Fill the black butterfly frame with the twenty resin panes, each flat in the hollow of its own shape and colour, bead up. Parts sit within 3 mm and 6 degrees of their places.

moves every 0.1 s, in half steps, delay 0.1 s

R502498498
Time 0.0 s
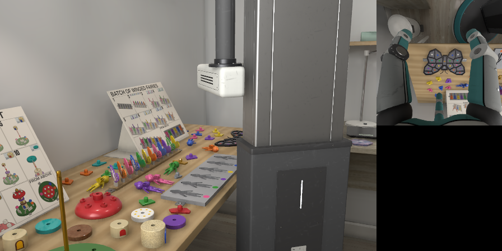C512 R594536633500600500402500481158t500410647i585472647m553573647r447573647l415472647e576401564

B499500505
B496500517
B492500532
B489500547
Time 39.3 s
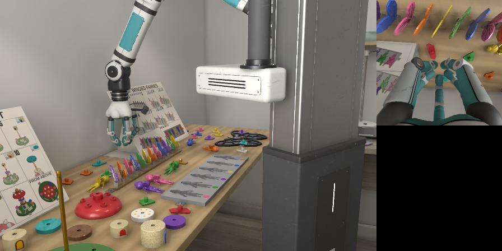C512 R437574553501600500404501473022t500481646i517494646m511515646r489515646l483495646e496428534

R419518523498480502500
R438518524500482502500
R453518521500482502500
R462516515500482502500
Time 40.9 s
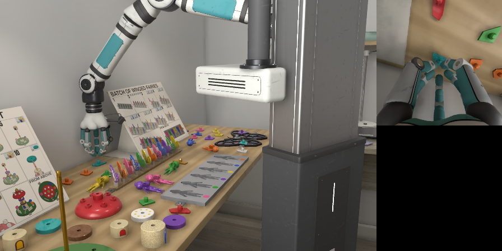C512 R414585560500600500415500447022t500481646i517494646m511515646r489515646l483495646e484451537

R504496501
hold
hold
R503512497
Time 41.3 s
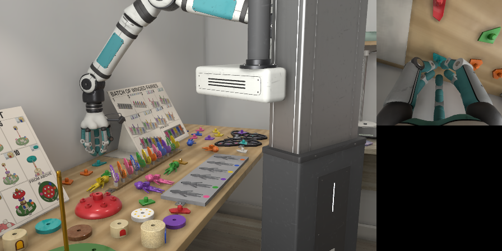C512 R414585560500600500415500447022t500481646i517494646m511515646r489515646l483495646e485451537

R503528495
R503532497
R504528499t500501500i499500500m499499500r501499500l501500500
R504518499t500504500i496501500m498496500r503496500l504501500
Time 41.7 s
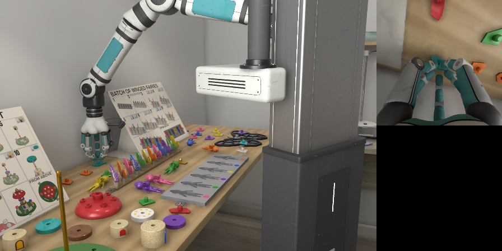C512 R415590559500600500415500447022t500481646i517494646m511515646r489515646l483495646e483455537

R502510500
R502504500t500504500i496502500m497496500r503496500l504501500
R502500500t500504500i496502500m497496500r503496500l504501500
Rt500502499i497501498m498498498r502497498l503501498
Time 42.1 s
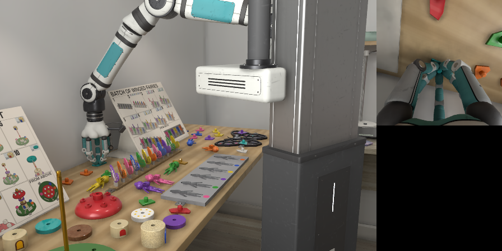C512 R414593559500600500415500447014t500485646i514495646m509512646r491512646l486495646e483457537

Rt500508496i489504493m493491493r507490493l512504493
R502496500t500513491i481506486m488484486r512484486l519506486
R504470499t500515490i479507485m487482485r513482485l521507485
R506442499t500514491m488483486r512483486l520506486
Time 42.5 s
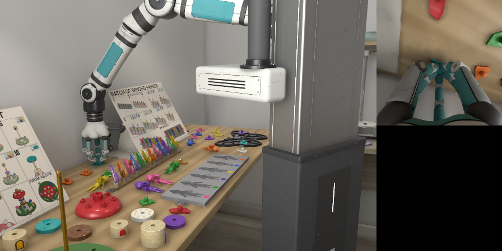C512 R414593559500600500415500447008t500488645i512496645m507510645r493510645l489496645e483457537

R511430495m488484487
R525432492t500513492
R550434485500502498500
R573438479
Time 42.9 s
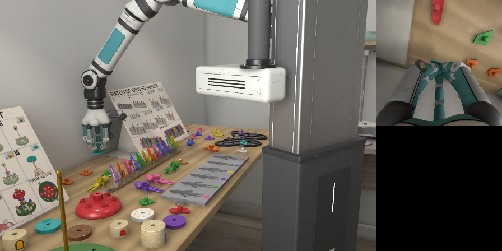C512 R417580558499600500415500447007t500488645i511496645m507509645r494509645l489497645e487445536

R596448482500502500500
R614462495
R617480517
R613494536500502498500
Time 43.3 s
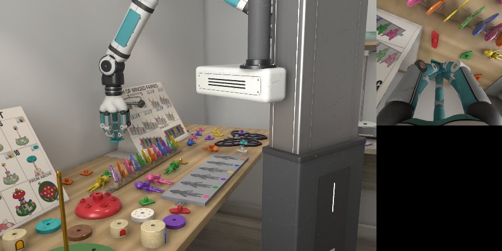C512 R437568555499600500414499448007t500488645i511496645m507509645r494509645l489497645e498426534

R608500551
R602498561500502498500
R599498568
R598498570
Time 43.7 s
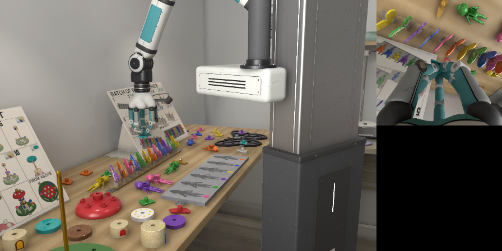C512 R461568566500600500414500450007t500488645i511496645m507509645r494509645l489497645e508418541

R596498572502502500500
R596498572
R596498572
R596498572500502498500
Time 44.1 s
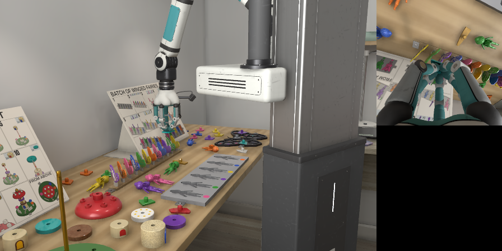C512 R482568581499600500413499451007t500488645i511496645m507509645r494509645l489497645e519415550

R596498572
R596498570502502500500
R596498570502502500500
R596498572
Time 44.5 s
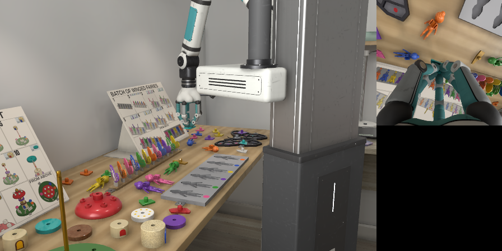C512 R503568597499600500412499452007t500488645i511496645m507509645r494509645l489497645e530414559

R595498575502502498500
R595498575
R596500572
R596500572500502500500
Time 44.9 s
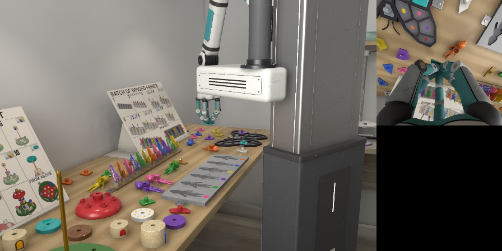C512 R524568613500600500412500453007t500488645i511496645m507509645r494509645l489497645e542416568

R595498573
R594502571502502498500
R594520571
R596542570502502500500
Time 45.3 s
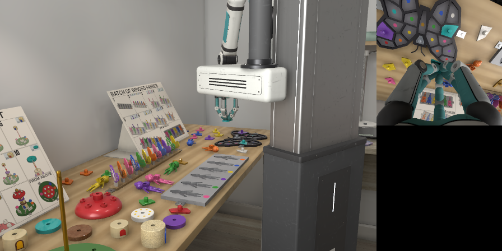C512 R545568629499600500411499454007t500488645i511496645m507509645r494509645l489497645e554420575

R595558573
R592564569502502498500
R579552560502502498500
R564536547
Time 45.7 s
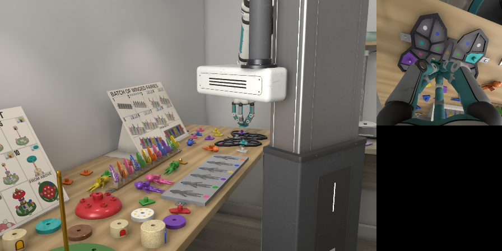C512 R566580645500600500411499455007t500488645i511496645m507509645r494509645l489497645e566434586

R542528531
R524526517
R510520506
R502514502
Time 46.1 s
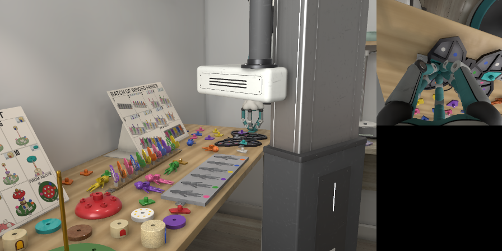C512 R577588653500600500411500455007t500488645i511496645m507509645r494509645l489497645e572444591

hold
hold
hold
hold
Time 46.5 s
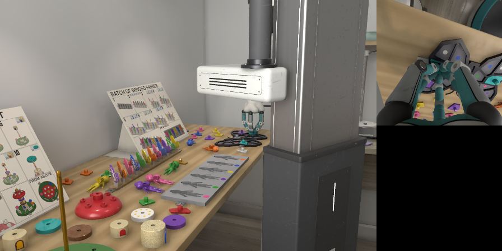C512 R577590654500600500410500455007t500488645i511496645m507509645r494509645l489497645e572446592

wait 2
R497498497
hold
R498498498
hold
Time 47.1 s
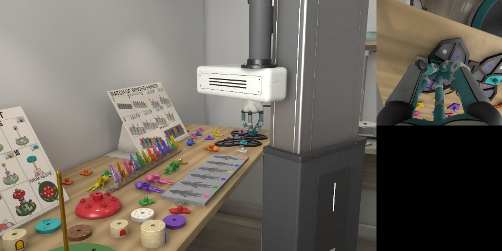C512 R577590653500600500411500455007t500488645i511496645m507509645r494509645l489497645e572446592

hold
R502500498500508500500
R502504498500512500500t500510494i485505491m492487491r509487491l515504491
R502506498500508500500t500504498i495502497m497496497r503495497l505501497
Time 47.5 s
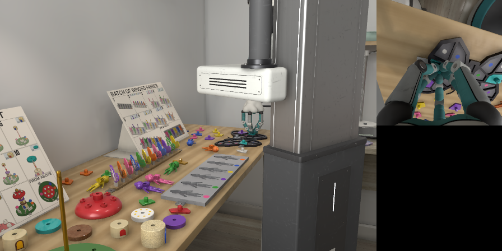C512 R577590653500600500409500459007t500488645i511496645m507509645r494509645l489497645e572446592

R500506498t500499500i501500500m500501500r500501500l499500500
R500504498
Rt500499500m500500499r500500499
Ri500500499m500500499r500500499l500500499
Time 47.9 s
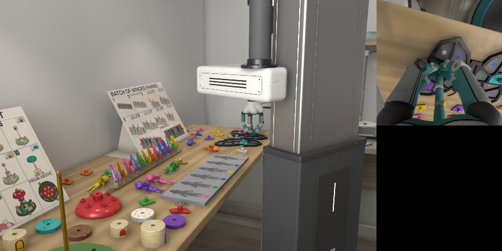C512 R577592654500600500408500461011t500486645i513496645m508511645r493511646l487496645e572447592

Rt500499499i501500499m500501499r499501499l499500499
hold
R500494498m501501500
R500474498t500499500l499499500
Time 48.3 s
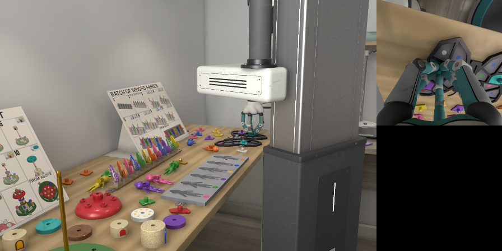C512 R577592653500600500408500461013t500485645i514496645m508512644r492512644l486496645e572447592

R497454495t500498501i502499501m501501501r499502501l498499501
R478452474t500497501m502502501r498502501l497499501
R456456451500498500500t500497502i503499502r498503502l497499502
R435446431500496500500m502502501
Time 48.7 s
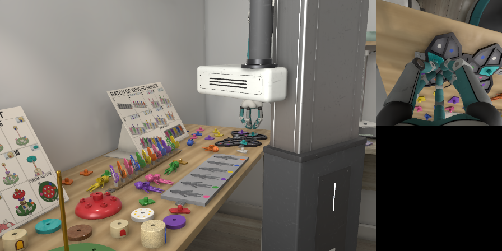C512 R574583650500600500408500461017t500483645i516495645m510513645r491513645l484495645e570440589

R420436418500494500500i502499501m501502501l498499501
R413452413498494500500r499501500
R413476413498494500500
R411492416
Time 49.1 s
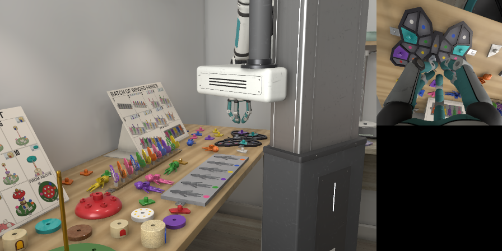C512 R556573632500600500410501457021t500482647i518494646m511515646r489515646l482494646e561424579

R411498416498496502500
R412500418498494502500
R410498420500494500500
R408498420500494500500
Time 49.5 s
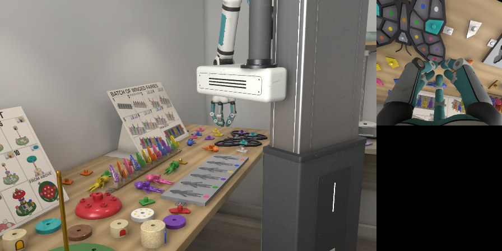C512 R536572614500600500411500454021t500481647i518494647m511515646r489515646l482494647e549418572

R408498422498494502500
R408498422498494502500
R407498425
R405500427498496502500
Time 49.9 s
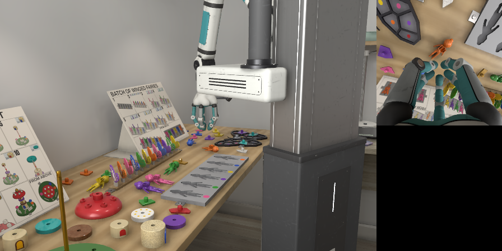C512 R515572597501600500414501450021t500482647i518494647m511515646r489515646l482494647e536415564

R405500427498494502500
R406498429498494500500
R404498430498494500500
R402500432500494502500
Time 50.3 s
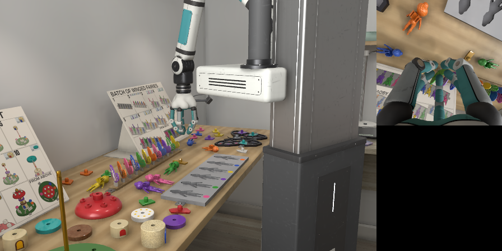C512 R493572581501600500416501446021t500482647i518494647m511515646r489515646l482494647e523415555

R401500434500496502500
R401498434498496502500
R399498437498494502500
R398498437498494502500
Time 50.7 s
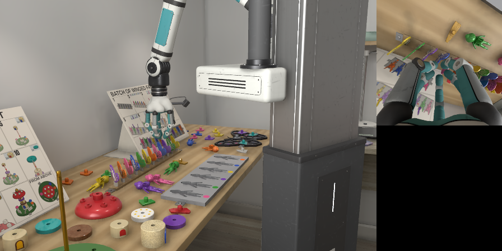C512 R471572567501600501418501443021t500482647i518494647m511515646r489515646l482494647e511418544

R398498437498494502500
R398498439
R396498442498496500500
R394498442498494500500
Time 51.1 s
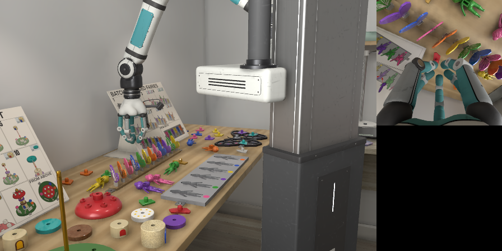C512 R447572553500600501420501440021t500482647i518494647m511515646r489515646l482494647e501423535

R394502442498494502500
R395526444500494502500
R398550447500494502500
R412550454
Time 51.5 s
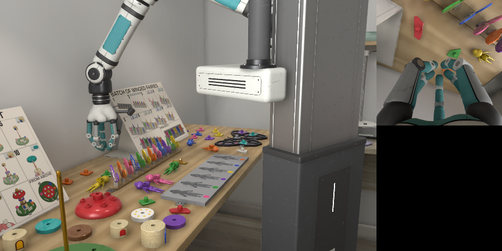C512 R423576540501600501423501436021t500482647i518494647m511515646r489515646l482494647e490434527

R431534467498498502500
R458520479
R479514488500498502500
R493506495
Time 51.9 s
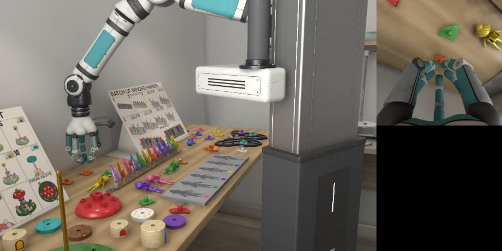C512 R409584534501600500424501435021t500482647i518494647m511515646r489515646l482494647e482449523

R500500498
hold
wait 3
R504498501
R506498501
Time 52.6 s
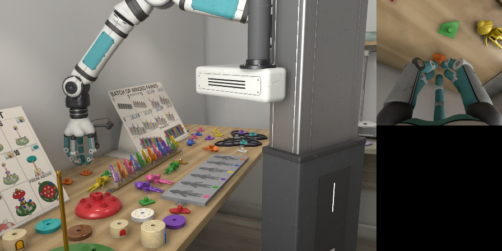C512 R408585533500600500424500435021t500482647i518494647m511515646r489515646l482494647e481450523

hold
hold
hold
R508504500500502500500
R511512502
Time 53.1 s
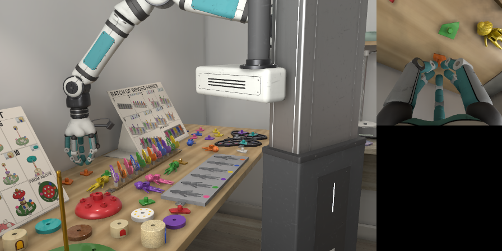C512 R409585534500600500424500435021t500482647i518494647m511515646r489515646l482494647e481450523

R509526502
R504534499t500502500i499501500m499499500r500499500l501501500
R504528499t500505500i495502500m497497500r502497500l505502500
R502516500t500505500m497496500
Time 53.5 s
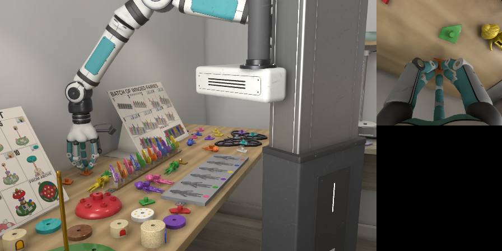C512 R410590534500600500424500435021t500482647i518494647m511515646r489515646l482494647e480454523

R502506500t500505500i495501500m497496500r503497500l505501500
Ri496501500m497496500r503497500l504501500
Rt500502500r503496500l503501500
Rt500504498i495501497m497496497r502496498l505502497
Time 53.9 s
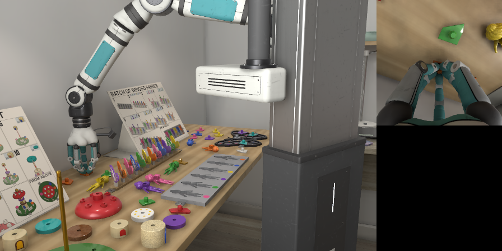C512 R410593534500600500424500435012t500487647i513496647m508512647r491512647l487496647e480455523

R504496501t500510494i487504492m493489492r507490493l513504492
R512476506t500513492i484505489m490486489r509488490l517505489
R523452513t500511493i486505491m491488491r508489491l515505490
R548444530498496500500t500511493i485505490m491487490r508488491l515505490
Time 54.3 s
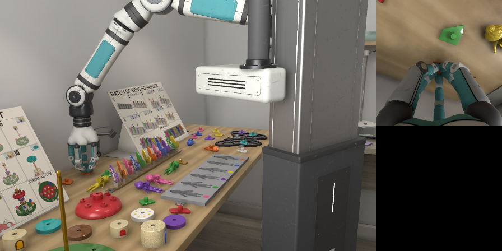C512 R411591534500600500424500435008t500489646i511496646m507510646r493511646l488496646e480453524

R570446548498494500500t500512493i484505489m490486489r509487490l517505489
R588440564500494500500t500513492i482506488m489484488r510485489l518505488
R600432570502492500500t500514491i481506486m488484486r511484487l520506486
R605430573500490498500m488483486
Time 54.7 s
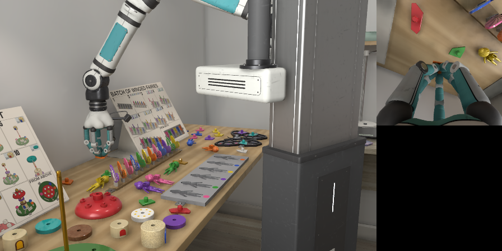C512 R425579544499600500426499433008t500489646i511497646m507510646r493510646l489497646e489437529

R605436573500490498500
R603462573502492498500t500515491i480506486l521506485
R603488573502492498500i480507486m487483486r512483487
R605498573500492498500t500515490r512483486
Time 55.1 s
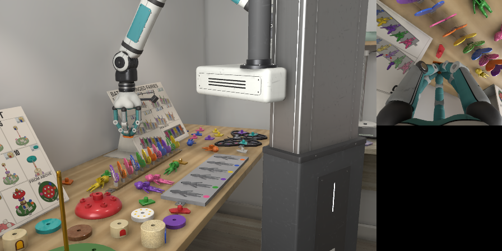C512 R448566560499600500431499428007t500489646i510497645m507510645r493510645l489497646e503421537

R605498573500492500500
R605498573502490500500
R602498571502490498500
R602498571502492498500
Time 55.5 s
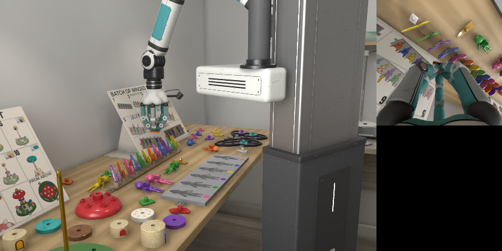C512 R471566576499600500436499423007t500489646i511497645m507510645r493510645l489497646e514416546

R605498573502492500500
R605498573500492500500
R603498573500492500500
R603500573502492498500
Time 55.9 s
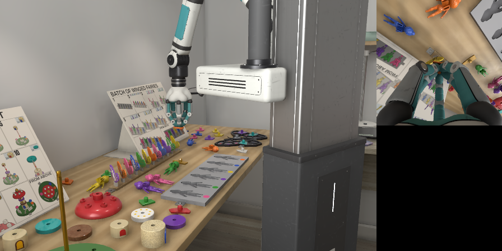C512 R493566592499600499441499419007t500489646i511497645m507510645r493510645l489497646e526414556

R603504573502492498500
R603526573502492500500
R605550573502490500500
R603566573502490498500
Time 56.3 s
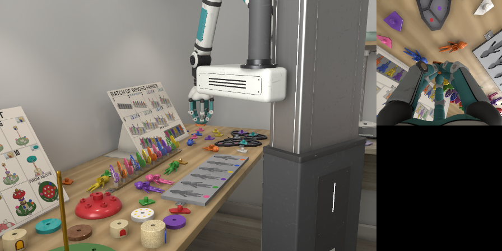C512 R516569608499600499446499416007t500489646i511497645m507510645r493510645l489497646e537416566

R600568570502492498500
R588554560502494500500
R571538550502494500500
R547530534
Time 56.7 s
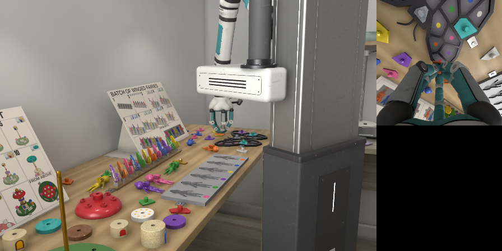C512 R537583623499600499452499412007t500489646i511497645m507510645r493510645l489497646e548428580

R527526520
R512520508
R504514501
R500506500
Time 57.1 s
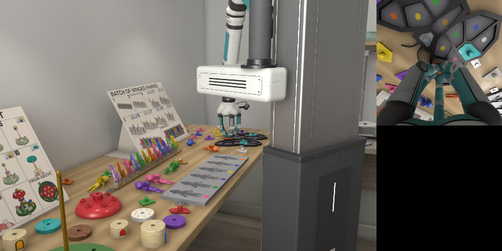C512 R545589628500600499453499412007t500489646i511497645m507510645r493510645l489497646e552434585

hold
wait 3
R500498498
hold
R500500498500498500500
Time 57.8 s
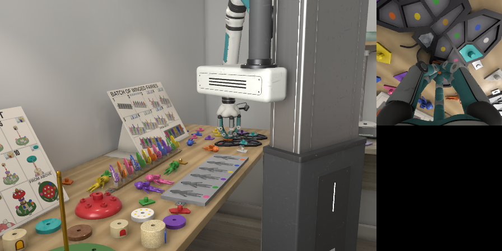C512 R545590629500600500453500412007t500489646i511497645m507510645r493510645l489497646e552435586

hold
hold
hold
R502500500500504500500
R504502499500508500500t500511493i485505490m490486489r509487490l517505489
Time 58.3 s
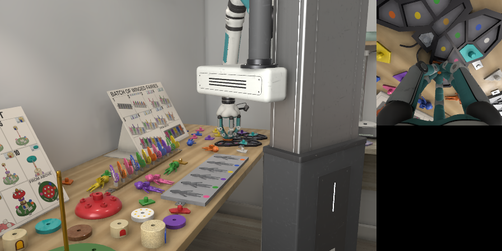C512 R544590629500600500454500411007t500489646i511497645m507510645r493510645l489497646e552435586

R504504499500506500500t500504498i495502497m496495497r503495497l506502497
R502506500t500499500i501500500m500501500r500501500l499500500
hold
Rm500500499r500501500
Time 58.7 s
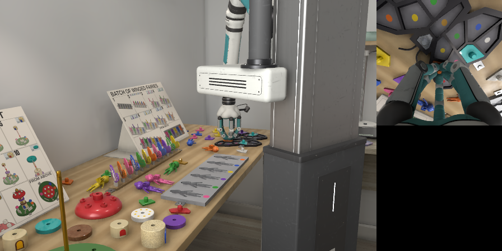C512 R545591629500600500451500413011t500488646i512496646m508511646r492512646l487496646e552436586

Rt500500499i500500499m500500499r500500499l500500499
Rt500497499i502499499m502502499r498502499l498499499
Ri503499499l497499499
Rt500497500l497499500
